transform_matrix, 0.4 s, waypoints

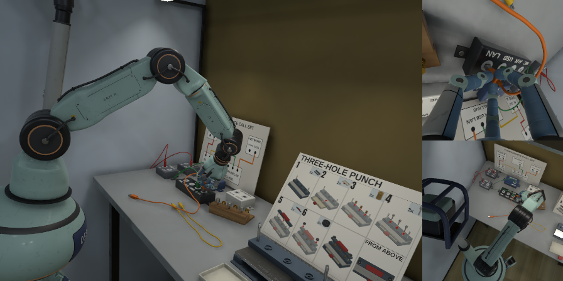R 467 263 74, -22 52 -83, -33 76 56, 5, tips 0 -7 145, 11 6 146, -11 6 146. Base. Camera 242 -911 539, 19 95 -23, 98 -18 7
matrix: -0.918 -0.331 -0.216 0.467 -0.395 0.757 0.521 0.263 -0.009 0.564 -0.826 0.074; gripper: 0.005; thumb: 0.000 -0.007 0.145; index: 0.011 0.006 0.146; middle: -0.011 0.006 0.146
base: 0.000 0.000 0.000

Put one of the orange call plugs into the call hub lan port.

matrix: -0.919 -0.331 -0.215 0.467 -0.395 0.757 0.521 0.264 -0.010 0.564 -0.826 0.070; gripper: 0.010; thumb: 0.000 -0.003 0.143; index: -0.017 -0.001 0.127; middle: 0.017 -0.001 0.127
